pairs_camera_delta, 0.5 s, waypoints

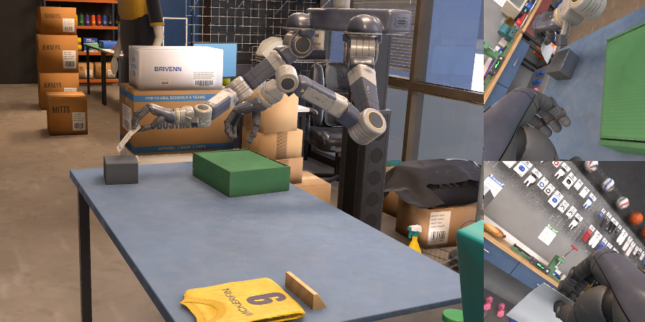R -362 -115 2143, -79 61 -7, -55 -75 -37, 0, tips 15 41 123, 21 52 124, 4 53 123, -12 51 120, -28 53 109. L 0 -76 1954, -20 97 16, 87 25 -42, 40, tips 15 -19 125, 21 -74 126, 4 -75 125, -13 -75 122, -28 -77 109. Base. Camera 1385, 3 -97 -23

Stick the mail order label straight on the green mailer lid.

R: position x=+14 y=-14 z=+1 rotation rx=-1.3 ry=-2.3 rz=+4.4 thumb thumb_x=-1 thumb_y=+8 thumb_z=-3 index index_x=+0 index_y=-7 index_z=-3 middle middle_x=+0 middle_y=-4 middle_z=-2 ring ring_x=+0 ring_y=+0 ring_z=+0 | L: position x=+0 y=-1 z=+1 grip=-1 thumb thumb_x=+0 thumb_y=+0 thumb_z=+0 index index_x=+0 index_y=+1 index_z=-1 middle middle_x=+0 middle_y=+0 middle_z=+0 ring ring_x=+0 ring_y=-1 ring_z=+0 little little_x=+0 little_y=+0 little_z=+0 | base forward=-1 left=+0 turn_left=+0.0
